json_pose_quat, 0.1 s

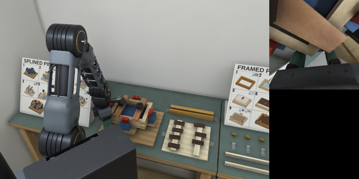R 272 -231 78, -1 0 -100, -99 11 1, 51. Base. Camera -496 62 882, 68 -41 -61, -55 -84 -4
{"arm": {"position": [0.272, -0.231, 0.078], "rotation": [0.004, 0.668, -0.744, -0.003], "gripper": 0.051}, "base": [0.000, 0.000, 0.000]}

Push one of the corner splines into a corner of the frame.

{"arm": {"position": [0.272, -0.235, 0.079], "rotation": [0.005, 0.668, -0.744, -0.002], "gripper": 0.041}}
